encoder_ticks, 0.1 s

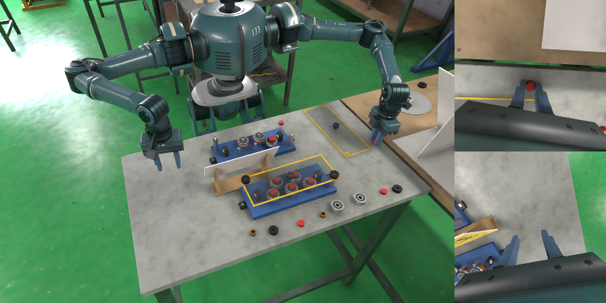R joints 108 70 -103 109 -83 90 -132, 421 -342 993, 1 1 -100, -17 -99 -1, 45. L joints 84 66 -96 90 -93 79 -76, 467 405 875, 0 1 -100, 99 -17 0, 19. Torso joints 383. Base. Camera 1042 -352 1656, -66 21 -72, 33 94 -3
3271,2843,874,3283,1100,3076,544,45,3007,2804,956,3074,993,2949,1186,19,383,0,0,2048

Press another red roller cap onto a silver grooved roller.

3272,2845,874,3284,1100,3077,544,45,3028,2806,966,3103,998,2984,1191,13,383,0,0,2048
